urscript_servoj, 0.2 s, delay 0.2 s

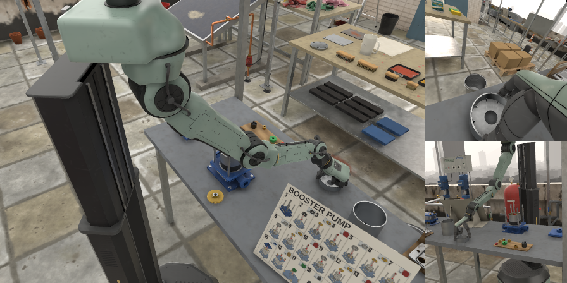R joints -31 36 38 -24 -41 64, 713 353 30, 4 26 -97, 97 -24 -2, 68, tips 20 -4 149, 20 115 151, 8 52 89, -13 48 79. Torso joints 822. Base. Camera 238 -606 1049, -5 76 -65, 100 6 0
servoj([-0.5481, 0.6212, 0.6710, -0.4216, -0.7167, 1.1180])
rq_move(104)
set_thumb([0.020, -0.004, 0.149])
set_index([0.020, 0.115, 0.151])
set_middle([0.008, 0.052, 0.089])
set_ring([-0.013, 0.048, 0.079])
set_torso([0.822])
set_base([0.000, 0.000, 0.0000])

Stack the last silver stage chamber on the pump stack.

servoj([-0.5479, 0.6218, 0.6697, -0.4217, -0.7164, 1.1182])
rq_move(144)
set_thumb([0.020, 0.007, 0.150])
set_index([0.020, 0.108, 0.152])
set_middle([0.008, 0.052, 0.085])
set_ring([-0.013, 0.048, 0.075])
set_base([0.000, 0.000, 0.0004])
